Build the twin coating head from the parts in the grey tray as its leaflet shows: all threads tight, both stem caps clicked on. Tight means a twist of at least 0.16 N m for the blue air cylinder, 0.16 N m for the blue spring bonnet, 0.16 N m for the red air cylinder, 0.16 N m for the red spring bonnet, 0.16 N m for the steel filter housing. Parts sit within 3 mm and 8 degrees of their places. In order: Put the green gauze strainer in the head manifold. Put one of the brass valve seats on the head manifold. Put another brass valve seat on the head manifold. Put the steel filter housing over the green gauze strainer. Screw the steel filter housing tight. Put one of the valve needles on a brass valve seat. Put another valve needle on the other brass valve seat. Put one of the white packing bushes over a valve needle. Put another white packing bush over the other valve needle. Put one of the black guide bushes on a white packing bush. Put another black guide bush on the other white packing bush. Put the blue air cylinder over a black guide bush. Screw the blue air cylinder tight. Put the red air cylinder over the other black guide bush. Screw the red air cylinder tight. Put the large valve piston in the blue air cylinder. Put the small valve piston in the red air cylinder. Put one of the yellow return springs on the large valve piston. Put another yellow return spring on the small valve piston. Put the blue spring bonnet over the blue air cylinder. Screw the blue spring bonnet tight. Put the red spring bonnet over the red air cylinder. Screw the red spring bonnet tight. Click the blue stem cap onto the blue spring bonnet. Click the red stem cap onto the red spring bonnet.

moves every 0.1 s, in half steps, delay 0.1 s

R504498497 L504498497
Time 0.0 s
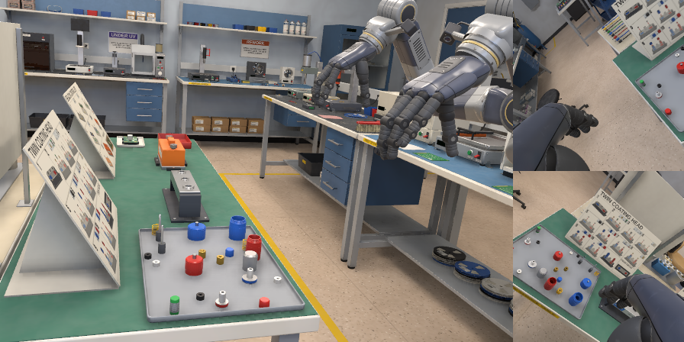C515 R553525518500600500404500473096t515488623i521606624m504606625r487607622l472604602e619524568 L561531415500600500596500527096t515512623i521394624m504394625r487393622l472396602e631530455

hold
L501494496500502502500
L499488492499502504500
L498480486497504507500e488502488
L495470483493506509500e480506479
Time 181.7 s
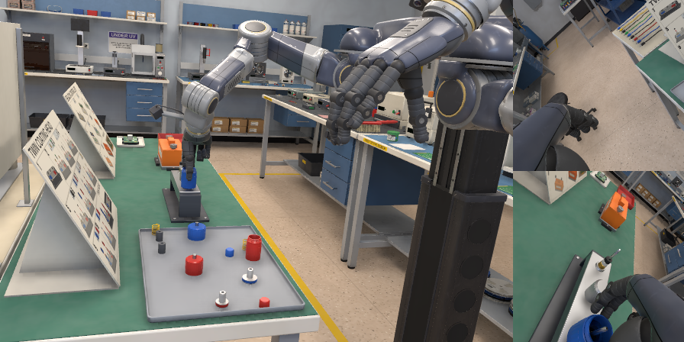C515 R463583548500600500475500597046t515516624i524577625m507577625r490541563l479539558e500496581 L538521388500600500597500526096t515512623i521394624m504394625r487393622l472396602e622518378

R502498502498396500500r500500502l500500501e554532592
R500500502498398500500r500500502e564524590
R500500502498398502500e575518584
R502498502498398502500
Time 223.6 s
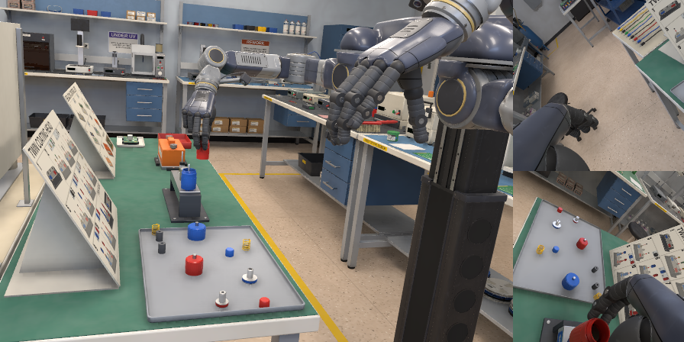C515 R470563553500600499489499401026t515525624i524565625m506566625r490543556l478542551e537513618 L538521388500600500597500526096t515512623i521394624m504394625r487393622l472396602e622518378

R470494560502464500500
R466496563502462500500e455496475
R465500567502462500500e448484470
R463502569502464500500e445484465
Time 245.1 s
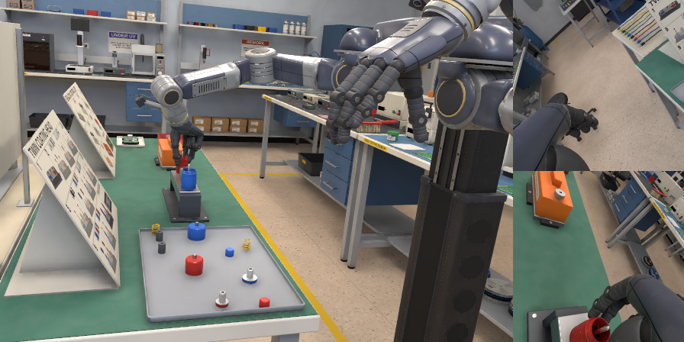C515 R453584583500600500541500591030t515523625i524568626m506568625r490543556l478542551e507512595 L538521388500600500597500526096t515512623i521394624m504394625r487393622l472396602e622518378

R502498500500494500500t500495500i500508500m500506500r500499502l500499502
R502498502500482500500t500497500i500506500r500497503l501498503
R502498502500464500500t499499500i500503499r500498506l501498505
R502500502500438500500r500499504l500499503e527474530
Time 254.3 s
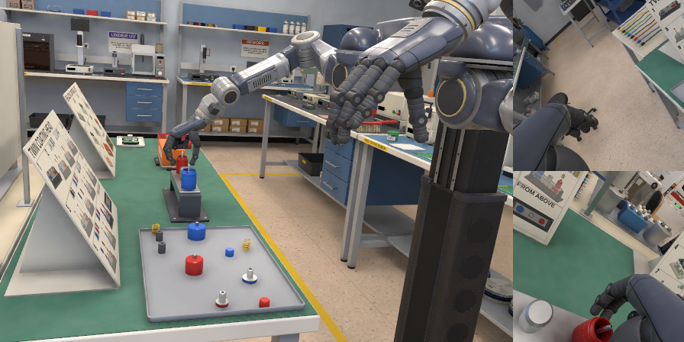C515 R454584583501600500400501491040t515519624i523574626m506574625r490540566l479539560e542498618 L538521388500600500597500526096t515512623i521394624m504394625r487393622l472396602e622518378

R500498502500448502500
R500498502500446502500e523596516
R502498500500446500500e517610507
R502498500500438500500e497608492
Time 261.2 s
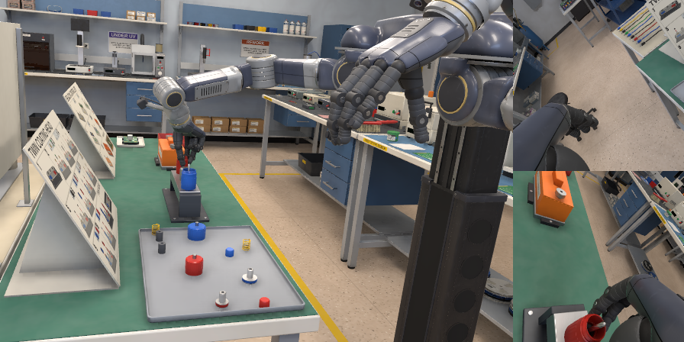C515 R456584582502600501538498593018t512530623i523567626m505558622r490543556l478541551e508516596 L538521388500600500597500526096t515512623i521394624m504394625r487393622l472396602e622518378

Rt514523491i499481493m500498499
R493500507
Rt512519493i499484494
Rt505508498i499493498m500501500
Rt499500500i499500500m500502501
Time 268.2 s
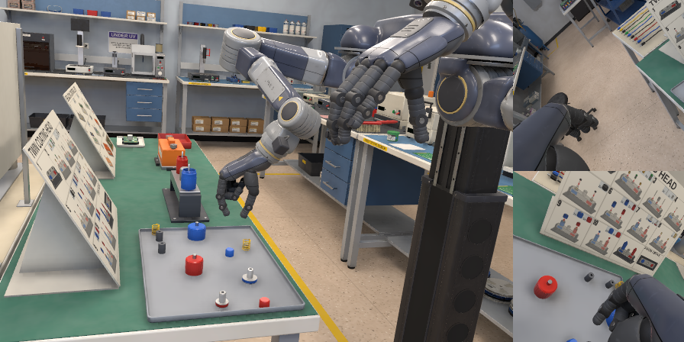C515 R496585481500600501400500509011t515529624i515565625m506543574r490540566l479539560e492503542 L538521388500600500597500526096t515512623i521394624m504394625r487393622l472396602e623517378

R533534429498464500500e506522450
R531540432498466500500e508528452
R527540443500472500500e510528454
R518532462500482500500e507522470
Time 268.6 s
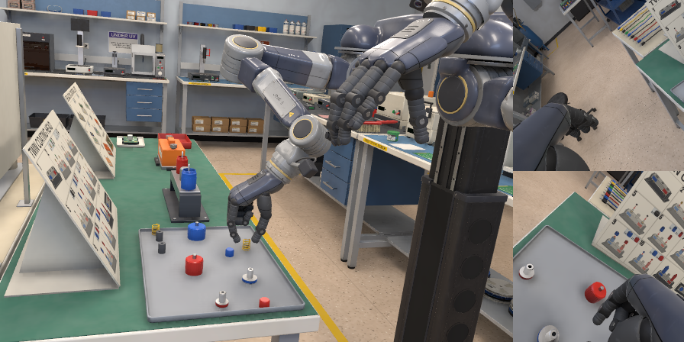C515 R503593465500600501402500482011t515529624i515565625m506543574r490540566l479539560e493508530 L538521388500600500597500526096t515512623i521394624m504394625r487393622l472396602e623517378

R511520482498490500500e504514485
R505508495
hold
hold
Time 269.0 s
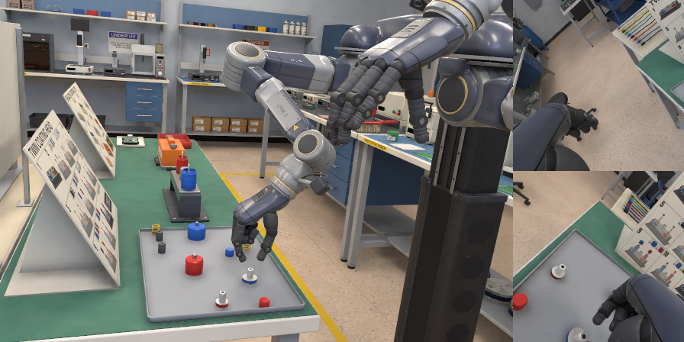C515 R505598459500600501404500473011t515529624i515565625m506543574r490540566l479539560e495511526 L538521388500600500597500526096t515512623i521394624m504394625r487393622l472396602e623517378

hold
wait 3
R501498504
hold
hold
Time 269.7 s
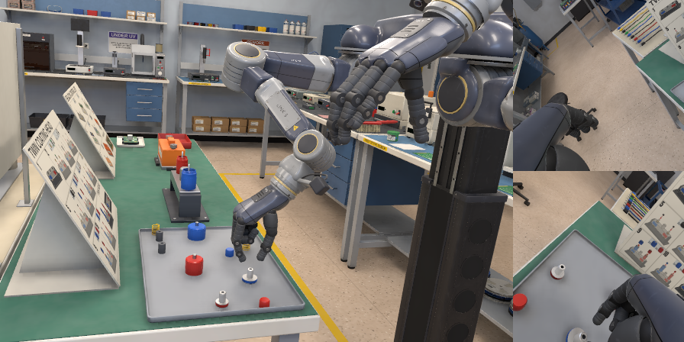C515 R505598459500600500404500473011t515529624i515565625m506543574r490540566l479539560e495511526 L538521388500600500597500526096t515512623i521394624m504394625r487393622l472396602e623517378

R502506502
R502514502
R502524502
R502528502
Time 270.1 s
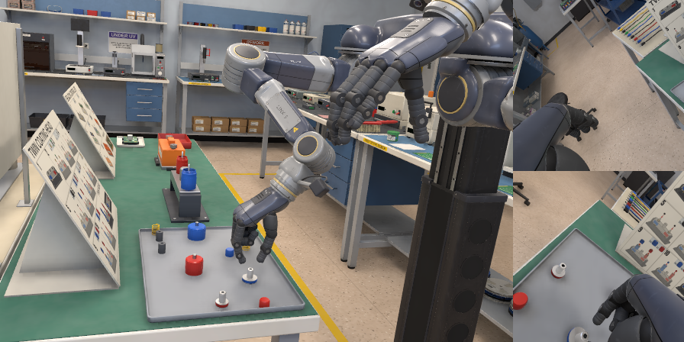C515 R506599459500600501404500473011t515529624i515565625m506543574r490540566l479539560e495513526 L538521388500600500597500526096t515512623i521394624m504394625r487393622l472396602e623517378

R500524502
R501516504
R503508504e501500496
hold
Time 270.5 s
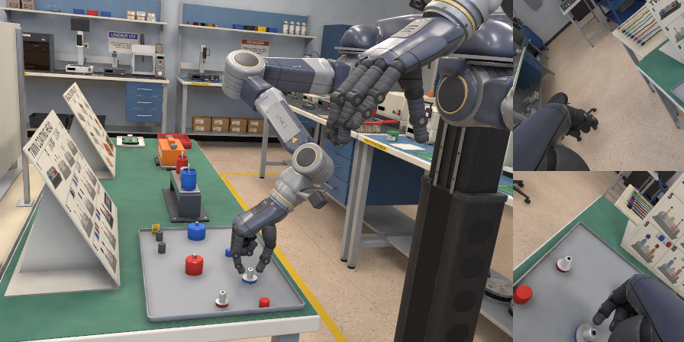C515 R505604459500600501404500473011t515529624i515565625m506543574r490540566l479539560e495516525 L538521388500600500597500526096t515512623i521394624m504394625r487393622l472396602e623517378

hold
R500498502t500504500i500497500
Rt500505500i500496500
Rt500505500i500496500
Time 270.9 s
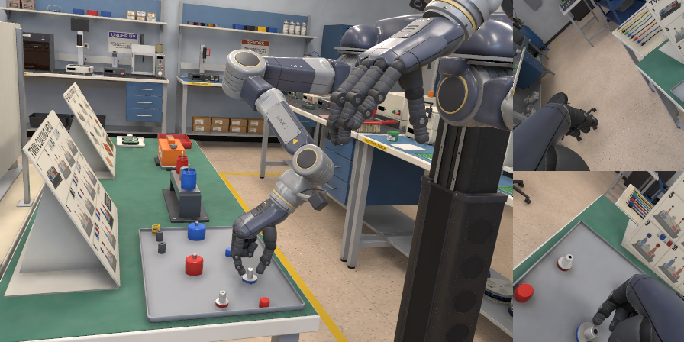C515 R506605459500600500404500473010t515529624i515565625m506543574r490540566l479539560e495516524 L538521388500600500597500526096t515512623i521394624m504394625r487393622l472396602e623517378

Rt500504500i500496500
Rt500504500i500496500
Rt500504500i500495500
Rt500501499i500498499
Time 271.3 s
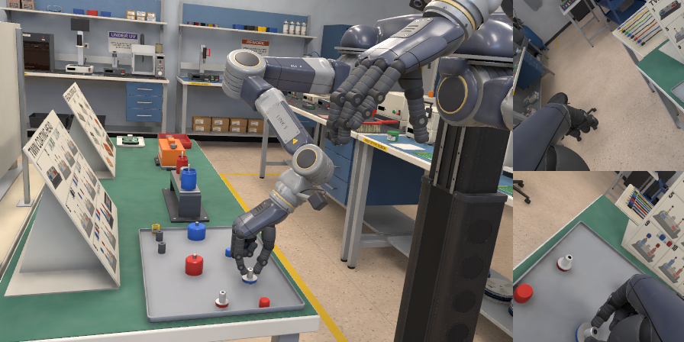C515 R506605459500600500404500473002t515535625i516560626m506543574r490540566l479539560e495516524 L538521388500600500597500526096t515512623i521394624m504394625r487393622l472396602e623517378

Rt501505498i501494498m500500498r500500498l500500498
Rt501507497i501494497m500500497r500500497
Ri501494498m500500497r500500497l501500497
Rm500500497r500500497
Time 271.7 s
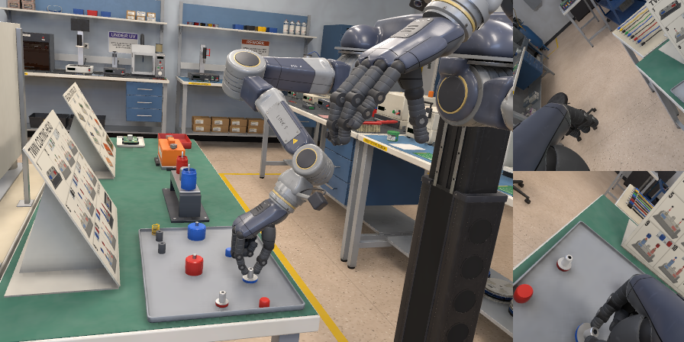C515 R506605459500600500404500473000t515536624i516558625m507544573r490540564l478539558e495516524 L538521388500600500597500526096t515512623i521394624m504394625r487393622l472396602e623517378

Rm500500497r500500497l501501498
Rt500506499m500500497r500500497l500500498
Rm500500497r500500497l500500498
Re497528517
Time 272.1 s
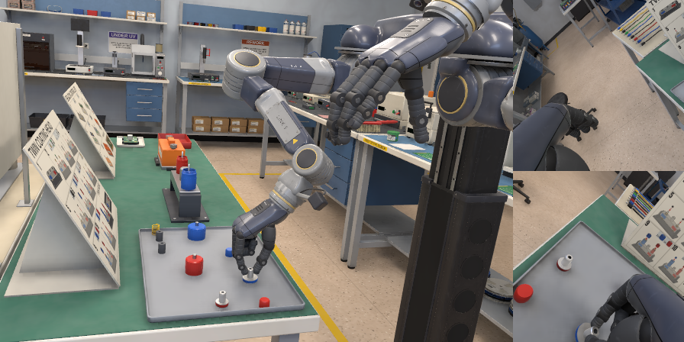C515 R506605459500600500404500473000t515536624i516559625m507544569r490540561l479540556e495516524 L538521388500600500597500526096t515512623i521394624m504394625r487393622l472396602e623517378

R502500502m500500497r500501498l500501498e496558533
Re500572536
Re506574535
R500498502m500501499r500501499l500501499e510572535
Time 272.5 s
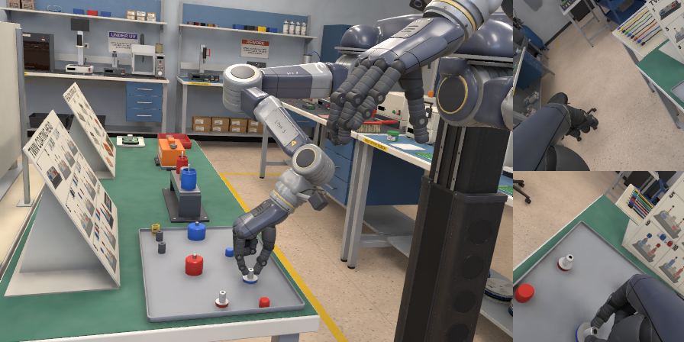C515 R506605459500600501404500473000t515536624i516559625m507544566r490541559l478541553e495526530 L538521388500600500597500526096t515512623i521394624m504394625r487393622l472396602e623517378

Re516572532
Re521568527
R502490502e515542518
R501476504
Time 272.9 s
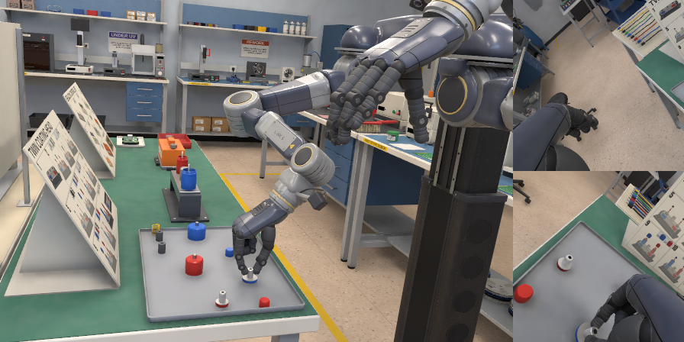C515 R506605459500600501404500473001t515536624i516559625m507545565r490542558l478542552e498541536 L538521388500600500597500526096t515512623i521394624m504394625r487393622l472396602e623517378

R498454511
R494434521
R482426540e480464540
R474426559e480460560
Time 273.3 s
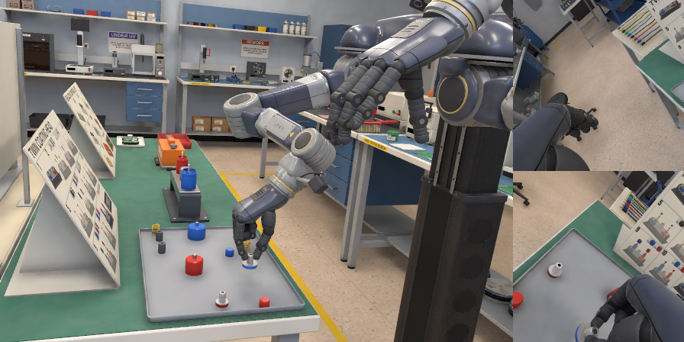C515 R505595461499600500404500473001t515536624i516559625m507545565r490542558l478542552e497540540 L538521387500600500597500526096t515512623i521394624m504394625r487393622l472396602e623517378

R468434572e485464580
R465444581500500498500e495470590
R464452583e503472599
R462458586e512472604
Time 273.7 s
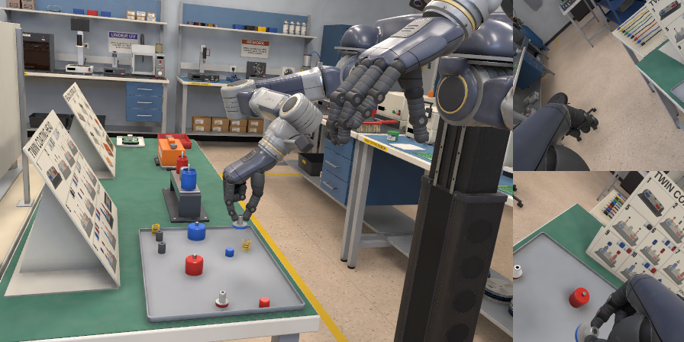C515 R498581476500600500404500473001t515536624i516559625m507545565r490542558l478542552e494533556 L538521388500600500597500526096t515512623i521394624m504394625r487393622l472396602e623517378

R460462588e522474606
R461466590e534478604
R459470590e544480604
R459474592e554478604
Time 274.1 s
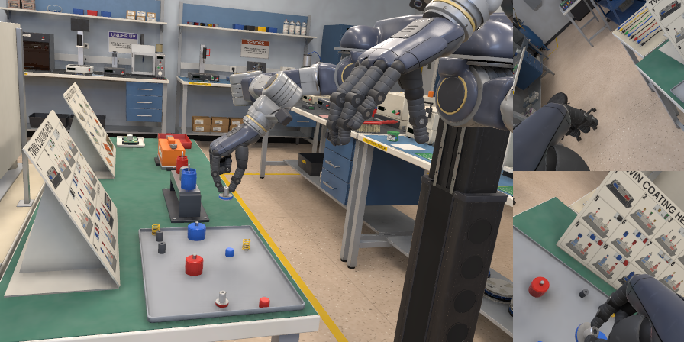C515 R489573494500600500404500473001t515536624i516559625m507545565r490542558l478542552e499527579 L538521388500600500597500526096t515512623i521394624m504394625r487393622l472396602e623517378

R459478592
R457480593
R457484593e574490579
R457486593e575488568
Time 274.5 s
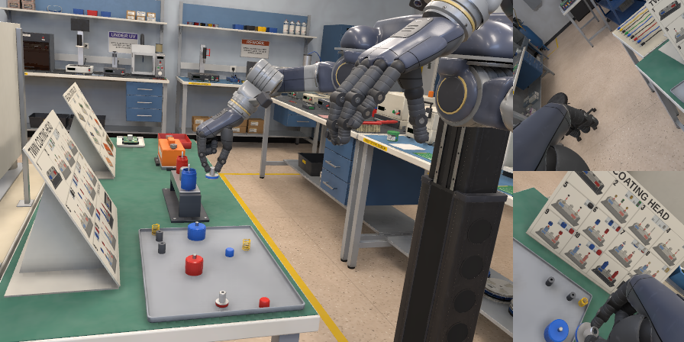C515 R479568514500600500404500473001t515536624i516559625m507545565r490542558l478542552e513524600 L538521388500600500597500526096t515512623i521394624m504394625r487393622l472396602e623517378

R459490592e573492557
R457494593e569496547
R460498588e561498536
R465504579
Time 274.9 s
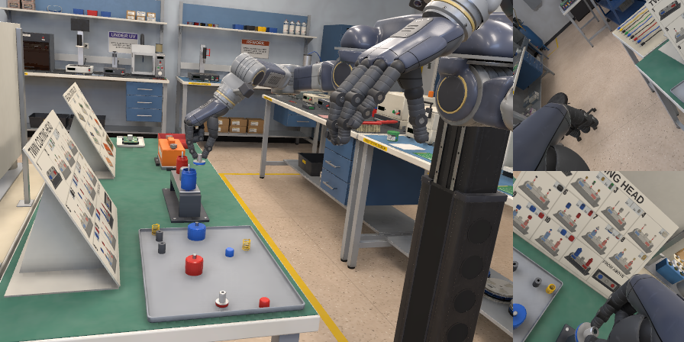C515 R469566535500600500404500473001t515536624i516559625m507545565r490542558l478542552e529522613 L538521388500600500597500526096t515512623i521394624m504394625r487393622l472396602e623517378

R474508559
R484510537
R495508517
hold
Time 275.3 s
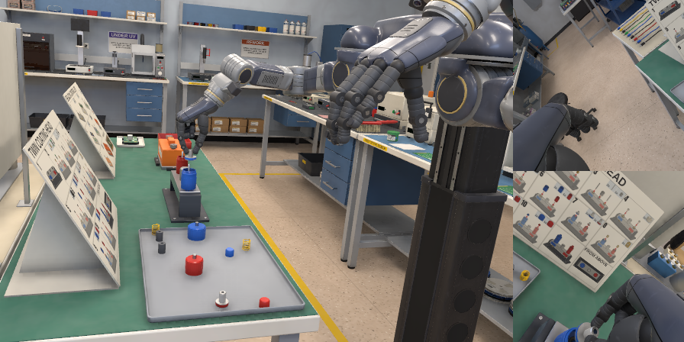C515 R463567548500600500404500473001t515536624i516559625m507545565r490542558l478542552e537523617 L538521388500600500597500526096t515512623i521394624m504394625r487393622l472396602e623517378

hold
R502498500
hold
hold
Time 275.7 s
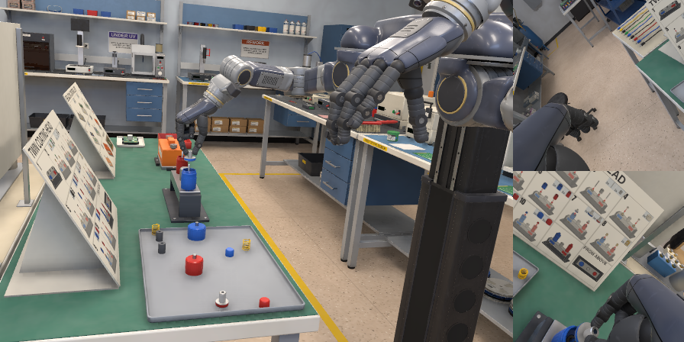C515 R463568548500600500404500473001t515536624i516559625m507545565r490542558l478542552e537524617 L538521388500600500597500526096t515512623i521394624m504394625r487393622l472396602e623517378

R502498498
hold
hold
hold
R500508502
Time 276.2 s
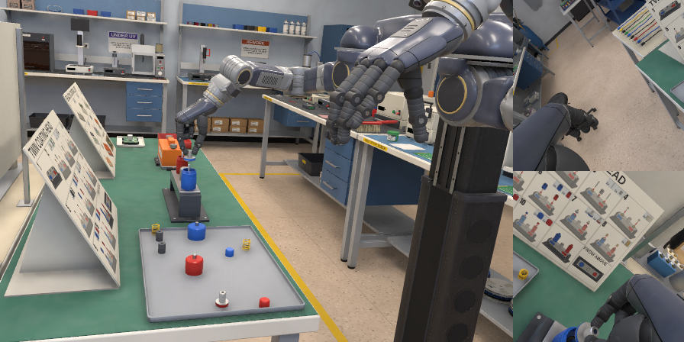C515 R463568548500600500404500473001t515536624i516559625m507545565r490542558l478542552e537524617 L538521388500600500597500526096t515512623i521394624m504394625r487393622l472396602e623517378

R501516504
R503518504
R502518502
R502518502
